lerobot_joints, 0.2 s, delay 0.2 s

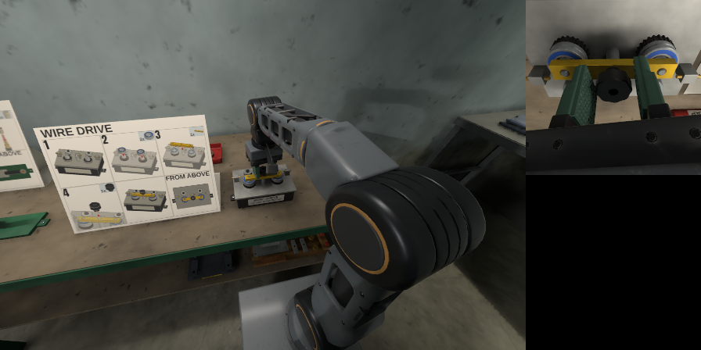R joints -10 -1 102 1 79 0, 423 66 113, 1 1 -100, -17 99 1, 39. Torso joints 270. Base. Camera 21 150 483, 71 -14 -69, -20 -98 0
{"j1.pos": -10.0, "j2.pos": -1.2, "j3.pos": 101.8, "j4.pos": 0.7, "j5.pos": 78.9, "j6.pos": 0.3, "grip.pos": 41, "t1.pos": 270.0, "forward.pos": 0.0, "left.pos": 0.0, "turn_left.pos": 0.0}

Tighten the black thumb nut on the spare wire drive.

{"j1.pos": -10.2, "j2.pos": -0.8, "j3.pos": 101.4, "j4.pos": 0.3, "j5.pos": 79.3, "j6.pos": -52.5, "grip.pos": 41, "t1.pos": 270.0, "forward.pos": -0.2, "left.pos": 0.0, "turn_left.pos": 0.0}
